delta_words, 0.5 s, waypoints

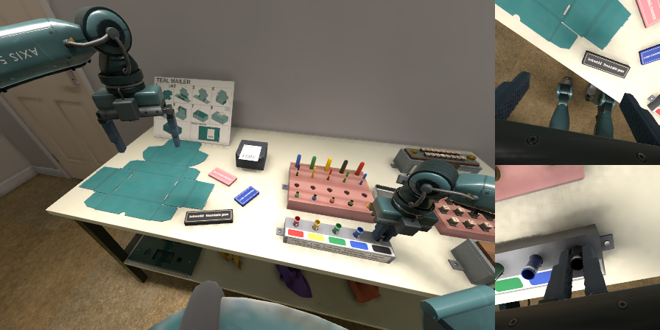R 357 455 257, 0 100 1, 98 0 -21, 14. L -226 231 357, 0 100 0, 98 0 19, 110. Base. Camera 513, 0 64 77, 100 0 0

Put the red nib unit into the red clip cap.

R up 4 tipaway 0 open 11 L right 0 B500500500
